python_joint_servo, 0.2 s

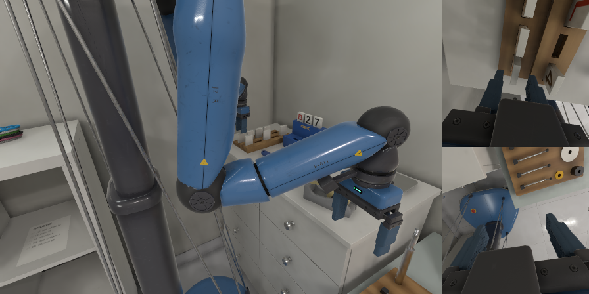R joints 18 -17 129 0 -112 -18, 305 -290 133, 0 0 -100, 0 -100 0, 94. L joints 40 8 95 0 -103 -33, 387 478 87, 0 0 -100, 13 -99 0, 38. Torso joints 845. Base. Camera -62 -545 512, 28 86 -42, 94 -34 -7
right.servo_j([0.320, -0.300, 2.253, 0.000, -1.954, -0.320])
right.gripper.move(0.094)
left.servo_j([0.706, 0.136, 1.664, 0.000, -1.798, -0.579])
left.gripper.move(0.038)
torso.move(0.845)
base.move(0.000, 0.000, 0.000)

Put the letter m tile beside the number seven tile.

left.servo_j([0.706, 0.131, 1.613, 0.000, -1.742, -0.579])
